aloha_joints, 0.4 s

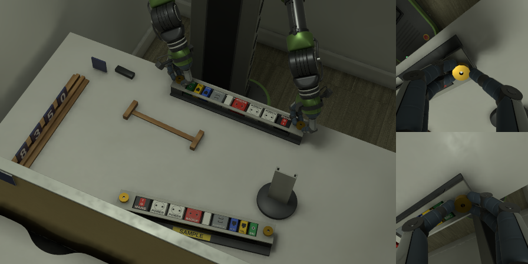R joints -34 -21 88 26 -33 142, 286 -48 62, -2 -1 -100, -57 -82 1, 18, tips 0 -19 144, 12 17 146, -12 17 146. L joints 25 -18 86 -24 -33 -144, 333 363 63, -1 -1 -100, 71 71 -2, 18, tips 0 19 144, 12 -17 145, -12 -17 146. Torso joints 825. Base. Camera 1397 302 1543, -53 -13 -84, -30 95 4
[0.429, -0.310, 1.505, -0.412, -0.583, -2.511, 0.14, 0.000, 0.019, 0.144, 0.012, -0.017, 0.145, -0.012, -0.017, 0.146, -0.598, -0.362, 1.538, 0.449, -0.573, 2.471, 0.14, 0.000, -0.019, 0.144, 0.012, 0.017, 0.146, -0.012, 0.017, 0.146, 0.825, 0.000, 0.000, 0.000]

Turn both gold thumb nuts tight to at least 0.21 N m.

[0.453, -0.318, 1.509, -0.307, -0.528, -2.690, 0.03, 0.000, 0.006, 0.139, 0.012, -0.009, 0.143, -0.012, -0.007, 0.143, -0.634, -0.369, 1.540, 0.327, -0.512, 2.663, 0.03, 0.000, -0.006, 0.140, 0.012, 0.008, 0.143, -0.012, 0.008, 0.143, 0.825, 0.000, 0.000, 0.000]
